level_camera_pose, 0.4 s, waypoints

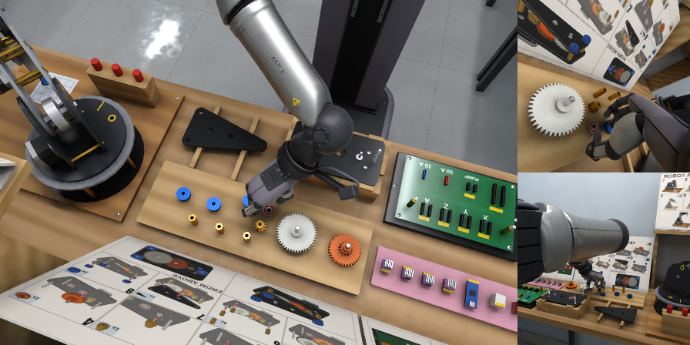R 7 631 220, 0 100 0, -90 0 -43, 18, tips 14 18 91, 14 61 92, 5 36 62, -8 34 56. Base. Camera 661, -2 91 42, 100 2 0
R502658305500600500410500457018t500500500i500500500m500500500r500500500 B500500500

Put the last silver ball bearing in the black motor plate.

R502663305500600500410500457018
